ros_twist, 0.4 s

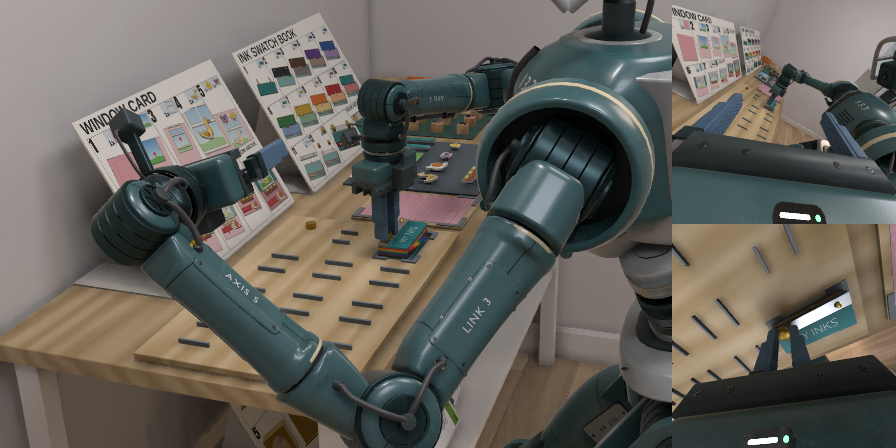R 383 -146 55, 0 0 -100, -27 -96 0, 17. L 390 317 311, 8 -99 -7, -94 -10 33, 110. Base. Camera -123 1216 652, 37 -85 -37, -92 -38 -5

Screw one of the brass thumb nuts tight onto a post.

right_twist: {linear: {x: 0.000, y: 0.000, z: 0.000}, angular: {x: 0.00, y: 0.00, z: -2.07}}
right_gripper: {position: 0.008}
left_twist: {linear: {x: 0.000, y: 0.000, z: 0.000}, angular: {x: 0.00, y: 0.00, z: 0.00}}
left_gripper: {position: 0.110}
cmd_vel: {linear: {x: 0.000, y: 0.000}, angular: {z: 0.000}}
